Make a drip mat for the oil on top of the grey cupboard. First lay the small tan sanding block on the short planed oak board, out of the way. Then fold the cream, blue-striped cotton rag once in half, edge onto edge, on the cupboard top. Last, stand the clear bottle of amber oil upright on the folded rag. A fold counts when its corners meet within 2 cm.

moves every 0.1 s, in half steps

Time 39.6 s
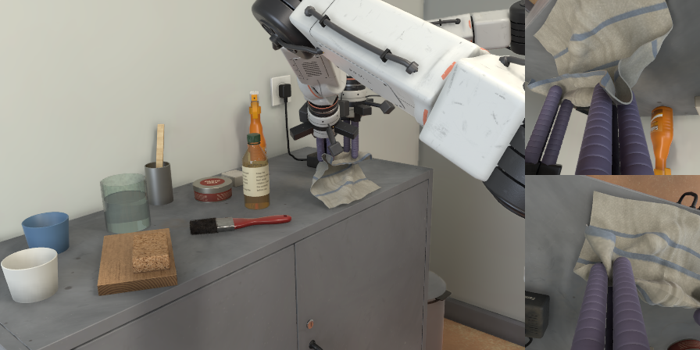C516 R549588582501600499530499405009e641512550 L531583566508582556409529471009e513498438

R473492523 L473496523e500538516
R487496511 L487496511e501526512
Le501514506
R500496496
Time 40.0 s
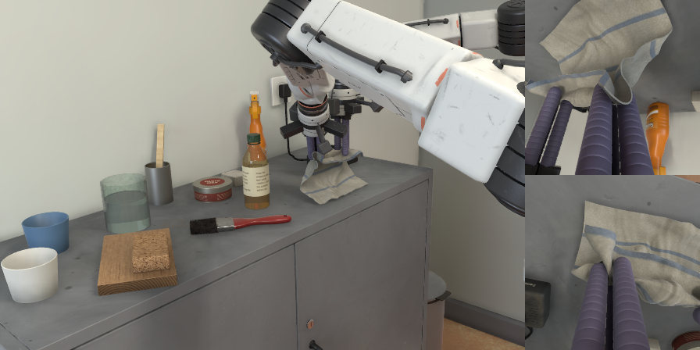C516 R545587586500600500530500405009e637512550 L527583570508582557409529471009e513502439

hold
hold
hold
R496512498 L496514498
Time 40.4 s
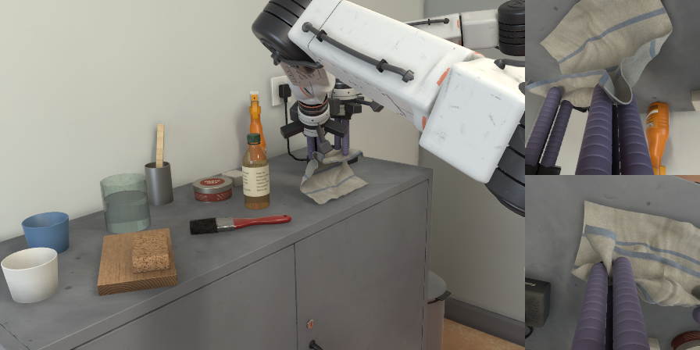C516 R545587586500600500530500405009e637512550 L527583570508582557409529471009e513502439

R494526497 L494530497
R492534497 L495542495
R495538495e488524503 L495544491
R497538490e492526503 L500544486
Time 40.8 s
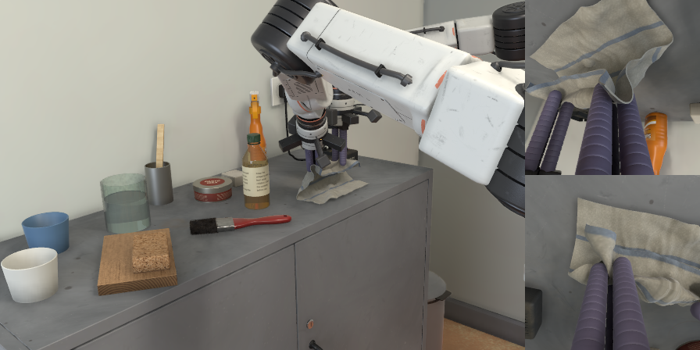C516 R543594586500600500530500405009e634515551 L526591570508582557409529471009e512506440

R502538484 L504542482
R504530482 L506536481
R506522485 L506526483
R503510490 L506514487e496514502
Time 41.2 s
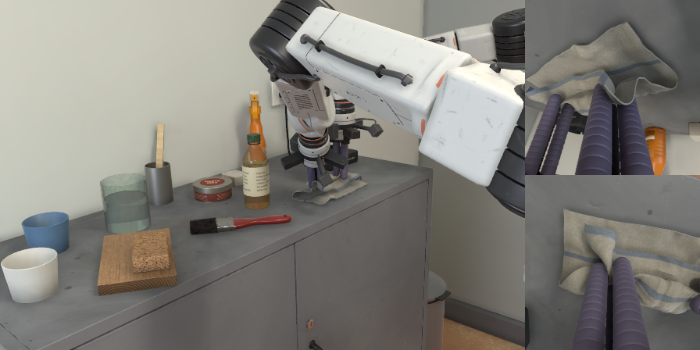C516 R544602583500600500530500405009e635518551 L526600567508582557409529471009e512507440

Le496514502
hold
hold
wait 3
L500494498
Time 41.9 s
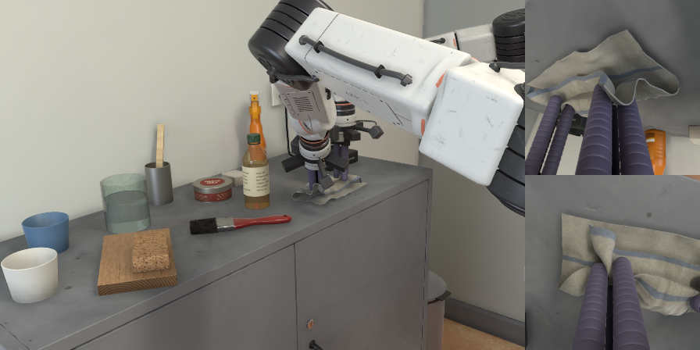C516 R544603583500600500530500405009e635518551 L527601566508582557409529471009e511508440

hold
L500496496
hold
hold
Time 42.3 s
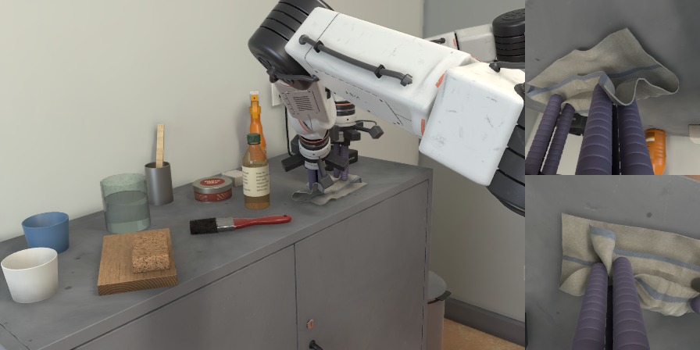C516 R544603583500600500530500405009e635518551 L527601566508582557409529471009e511508440

R502506504 L503506494500500502500
R501514510 L507514493
R501516510 L507516493502498502500
R501514508 L505514495
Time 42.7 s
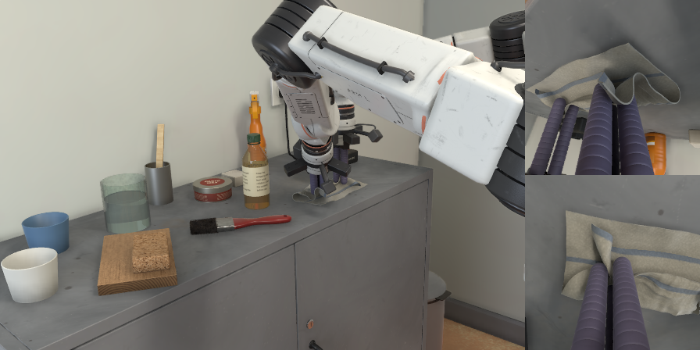C516 R544606585500600500530500405009e634519551 L528604565506582557409528470009e513507441

R502514502 L503512494500500502500
R502512500500500500510 L502512496500500500510
R502506500500500500506 L498506498500500500504
R504502500500500500515 L496500500500500500510
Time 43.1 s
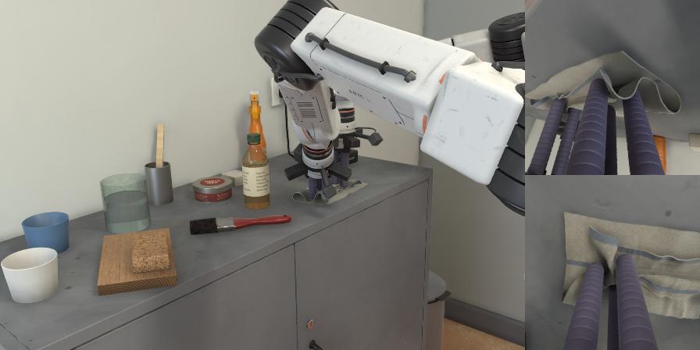C516 R544608586500600500530500405017e634520551 L528606565506582557409528471019e514508442

R506502503 L496500500
R507502505502500500517 L494498501500500500509
R507502505 L494498501
R508502503500500500509 L494498501500500500507
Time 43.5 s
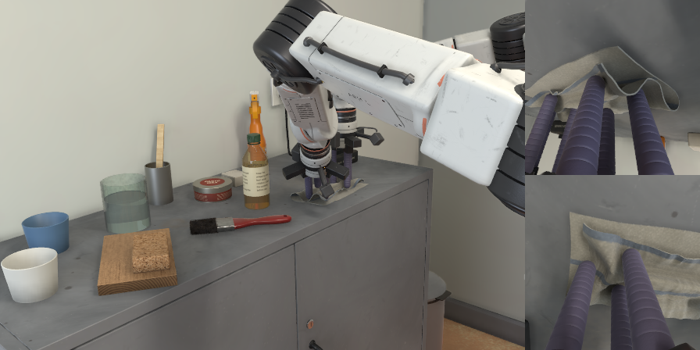C516 R545608587500600500531500405037e634520551 L526605566506582557409528471031e513509442

R507502505 L492498501
R508502503500500498508 L494500499500500502507
R508504503e498512500 L494498499
R508504503500500500504 L496500500500502500503
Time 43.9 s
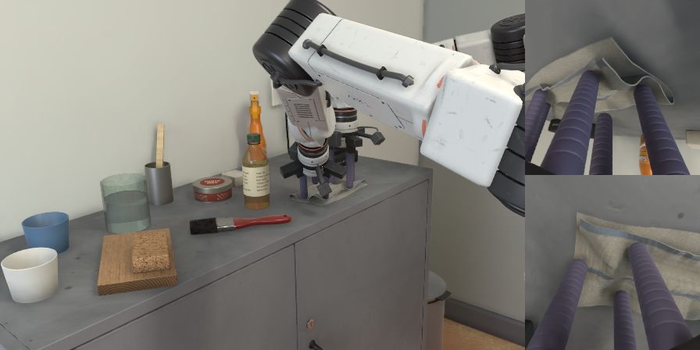C516 R546608588500600500531500405048e635521552 L525605567506582557408527470041e513510442

R508502503 L496498500
L496498500
R504504500 L496500498500500502500
R504500498 L498496498
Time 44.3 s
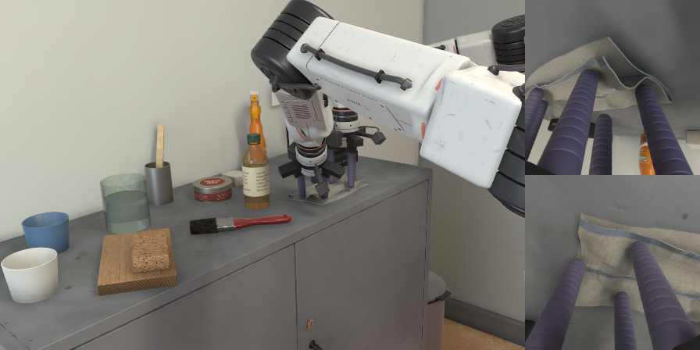C516 R546607589500600500530500405051e635521552 L525605567507582557408528471043e512511442

R504486498 L500482496
R502470496 L502466496
R506456487 L507454489e495480489
R515450476 L515452476e494470485
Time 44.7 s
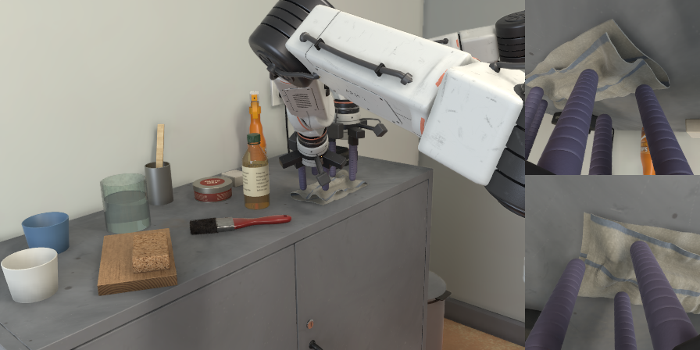C516 R548601587500600500530500405051e637519551 L526598566506582557408527471043e512507440

R526456463 L524458463e498456482
R534466454 L532466453e504450484
R529478459 L529476459e506460487
R519484472 L520484470e503478492
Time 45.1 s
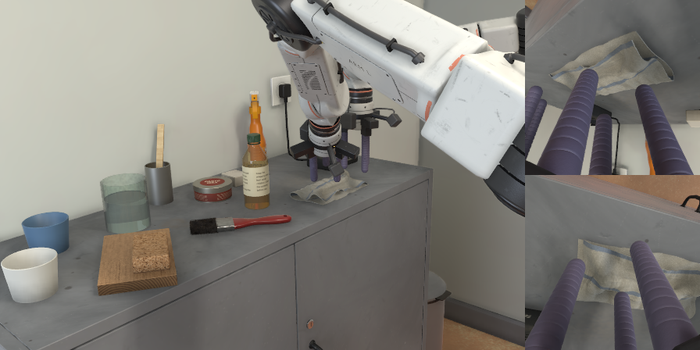C516 R554595579500600500531501405051e647515551 L532592558506582558408527471043e513494436

R508492485 L508494485
L501498494
hold
hold
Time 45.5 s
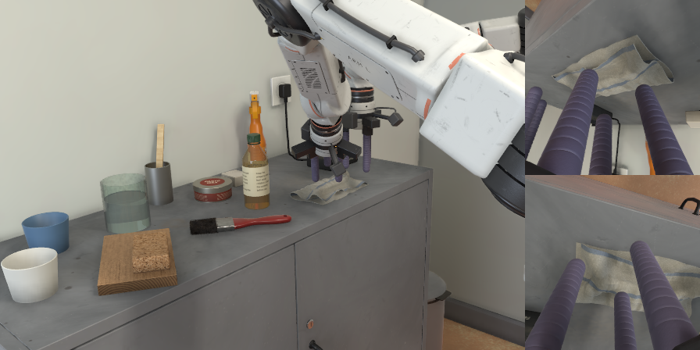C516 R554595578500600500530500405051e648515551 L532592557506582557408527471043e513492435

hold
hold
hold
R502496496
hold
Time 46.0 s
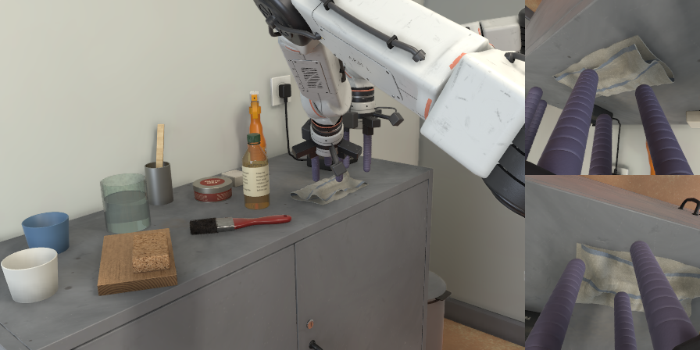C516 R554594578500600500530500405051e648515551 L532591557506582557408527471043e513492435

hold
hold
R496480502500504500503 L502492482500500500505
R489458507500506500508 L504484464500500500516
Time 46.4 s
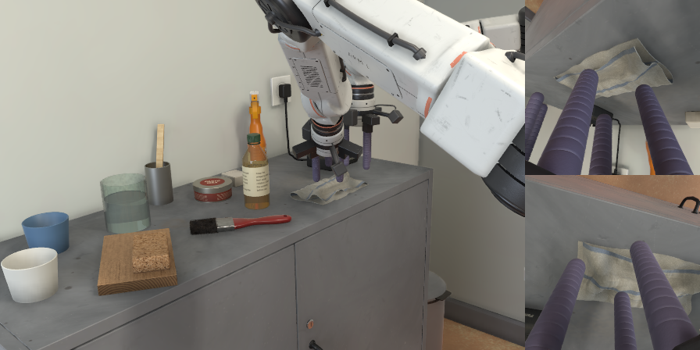C516 R554592579500600500529500404051e648514551 L532591555506582557408527471043e513491434

R482434512500508500500e474480497 L504476444498500500500
R478416514500512500513e466474496 L503474426496504502529
R470404513500514500500e457464493 L494472413494508503500
R459402507502514500507e447460490 L485474406489510505518
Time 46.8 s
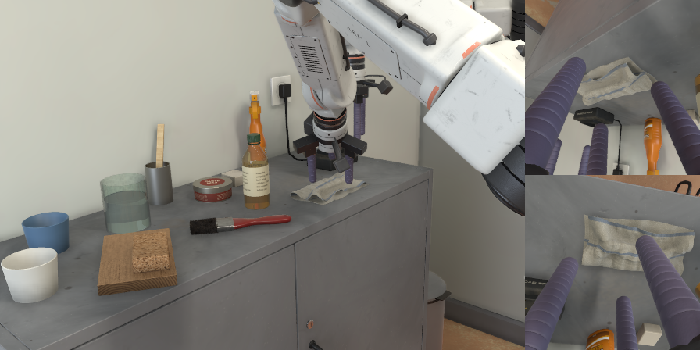C516 R548573583500600499520499402069e642507549 L532585539507584554407525473078e511480424

R443414491502512498500e433462486 L473480402485514508500
R431428474500510498511e423466483 L465484403483516508515
R421452455500506500500e422472481 L463486405481518508500
R416474442502504500507e422482481 L460486407479518510509
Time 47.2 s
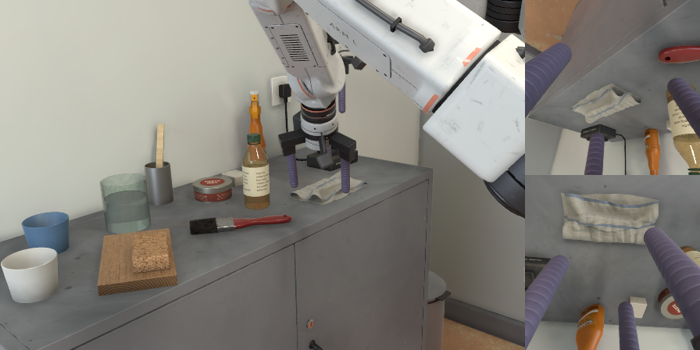C516 R532560576500600500514499401088e628499546 L524582518507590543403516482108e502476409

R417488436e422490479 L464486415481518510500
R417496432500500502507e422494477 L470488426483516508504
R417502432e420500475 L478492443485510504500
R417502432500500500506e421502469 L484492464492506503500
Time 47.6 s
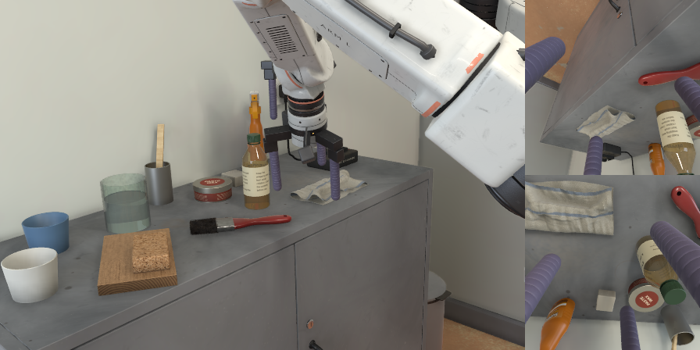C516 R513560562500600500513500401101e612497541 L519580505506595532401510490116e497475398

R423500437e423504467 L492498481496504504500
R432498442e431504466 L497498492498502502500
R453500458e449506474 L500498498
R469500472e466508482
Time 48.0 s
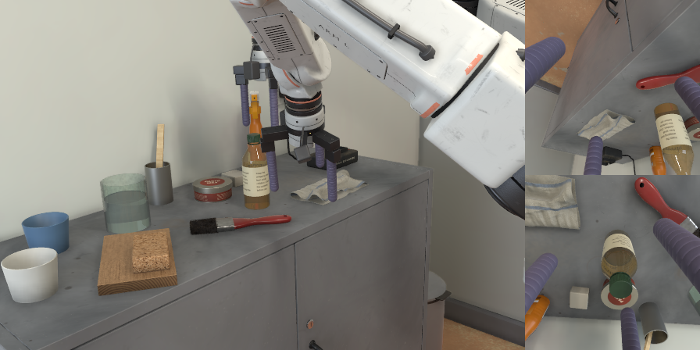C516 R500560551501600500513500401103e598497534 L518580503506595531401508492116e496475397

R485496486
R499498494500500502503
R502498498500500502503 L502498498
R502498498500500500503
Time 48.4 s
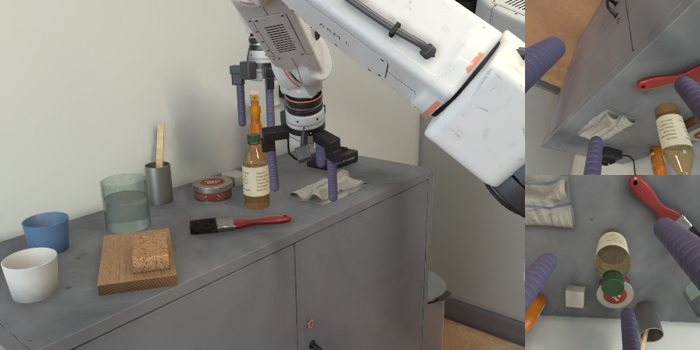C516 R499560550500600500513500401104e596497533 L518580503505595531401508492116e496475397

R502498498
hold
hold
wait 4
R502498498 L502500498
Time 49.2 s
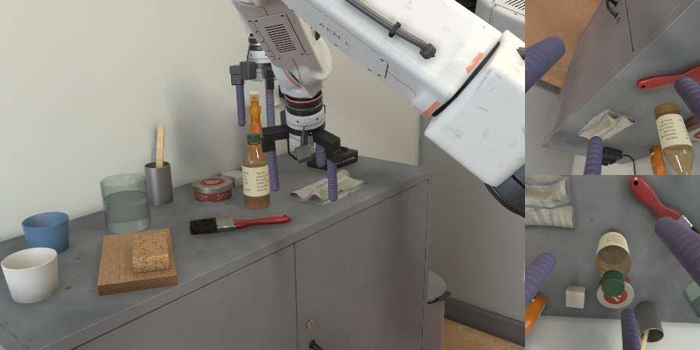C516 R499560550500600500513499401106e596497533 L518580503505595531401508492116e496475397

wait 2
L500498498
R500500498
R493508505
R484516514
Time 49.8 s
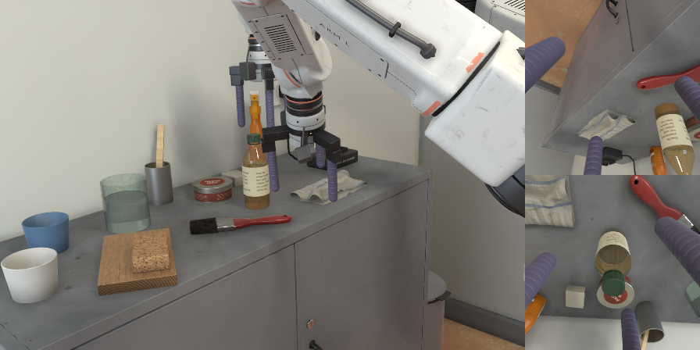C516 R499561550500600499513499401106e595498533 L518580503505595531401508492116e496475398

R473530523
R467540526
R473548521
R484552514
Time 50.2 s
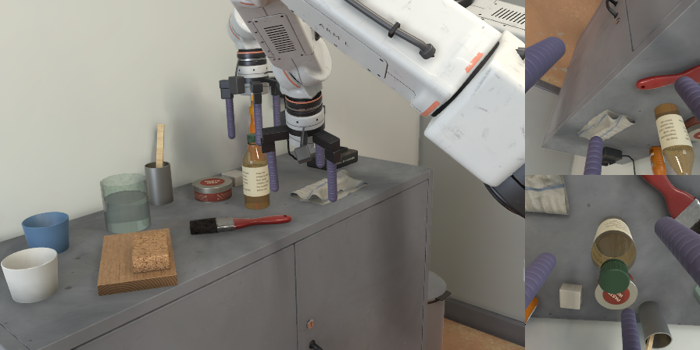C516 R492570556501600499513499401106e587505530 L518580503505595531401508492116e496475398

R495554505502500502500e486542502
R502554500
R502552498
R502550498
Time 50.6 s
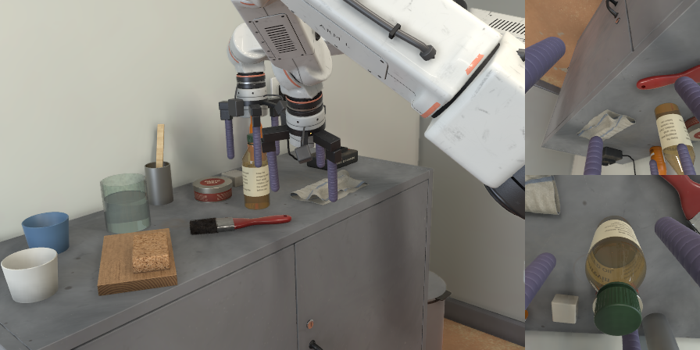C516 R491582557500600499513499401106e586511531 L518580503505595531401508492116e496475397

R502542496
R500526498
R500512498 L502498498
hold
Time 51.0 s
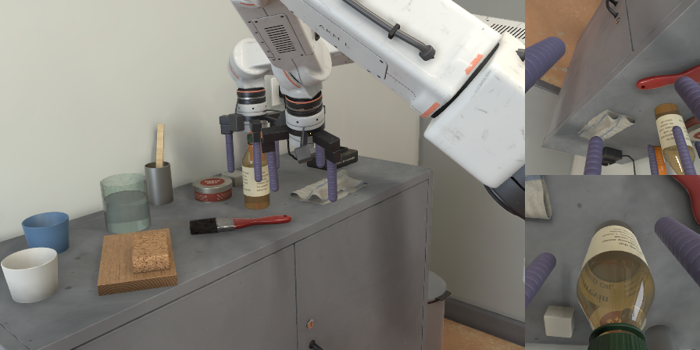C516 R491589557500600500513500401106e586514531 L518580503505595531401508492116e496475397

hold
R502496498500500500464
hold
R502498496
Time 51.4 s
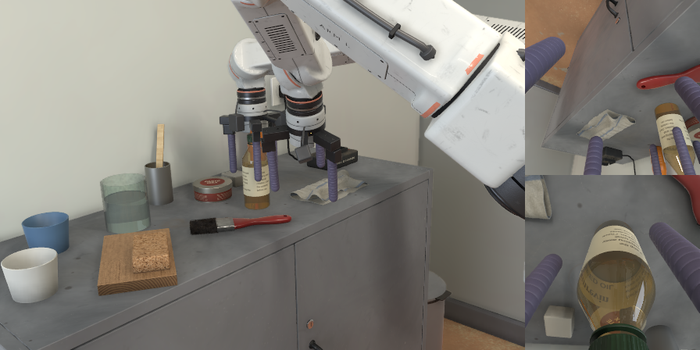C516 R491589557500600499513499401082e586514531 L518580503505595531401508492116e496475397

hold
hold
R502498498502500500476
hold
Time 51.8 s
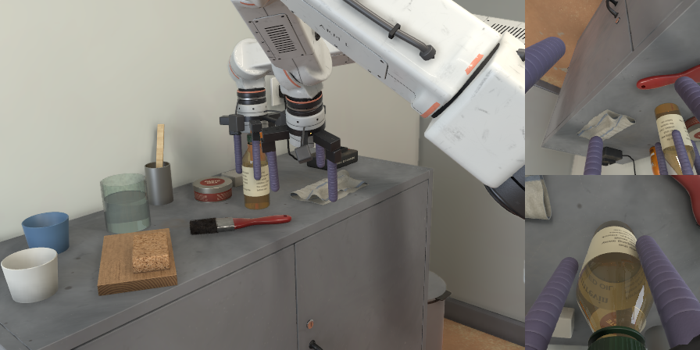C516 R491589557500600500513500401065e586514531 L518580503505595531401508492116e496475397

hold
hold
hold
hold
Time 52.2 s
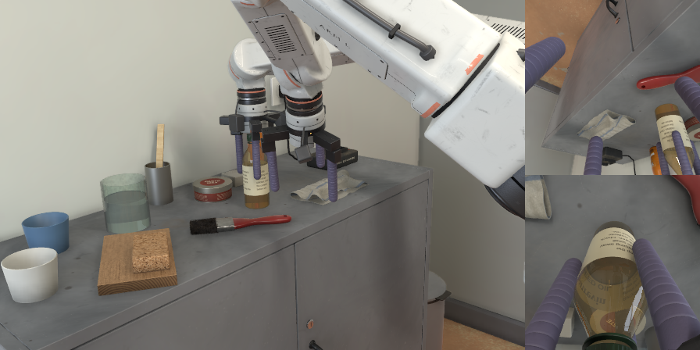C516 R491589557500600500513500401057e586514531 L518580503505595531401508492116e496475398

R502496498
R502482498
R502466498
R502460496
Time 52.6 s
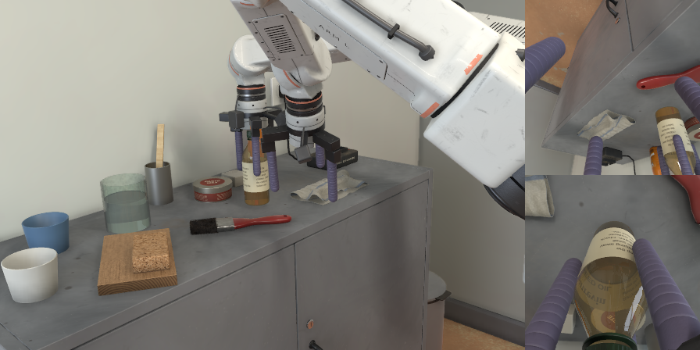C516 R491587557500600500513500401057e586512531 L518580504506595531401508492116e496475398

R502464496
R502476496
hold
hold
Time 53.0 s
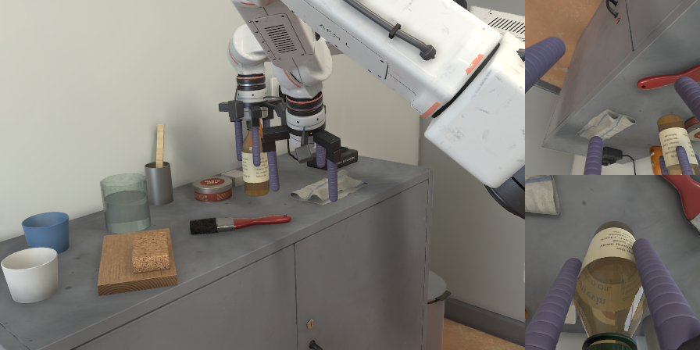C516 R491582557500600500513500401057e586510531 L518580503505595531401508492116e496475397

hold
R516490504e507506507
R533484512e524502519
R550478520
